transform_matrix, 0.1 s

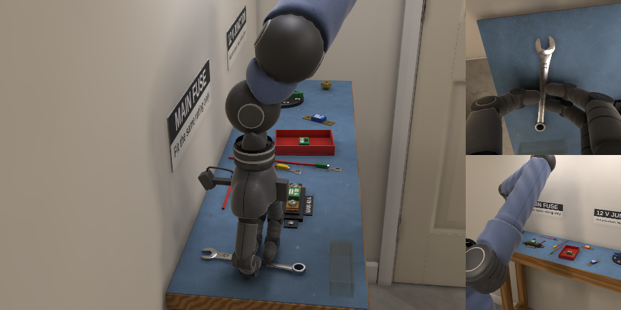R 739 185 3, -1 0 -100, -13 -99 0, 7, tips 0 -16 158, 15 13 160, -15 13 160. Camera 617 902 550, 19 -88 -44, -98 -19 -3
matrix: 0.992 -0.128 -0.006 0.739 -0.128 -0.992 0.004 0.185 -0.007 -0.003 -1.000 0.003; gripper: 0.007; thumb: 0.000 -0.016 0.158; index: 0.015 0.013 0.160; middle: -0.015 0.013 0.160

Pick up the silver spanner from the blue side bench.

matrix: 0.992 -0.123 -0.007 0.740 -0.123 -0.992 0.005 0.185 -0.008 -0.004 -1.000 0.013; gripper: 0.000; thumb: 0.000 -0.014 0.157; index: 0.015 0.012 0.160; middle: -0.015 0.011 0.159
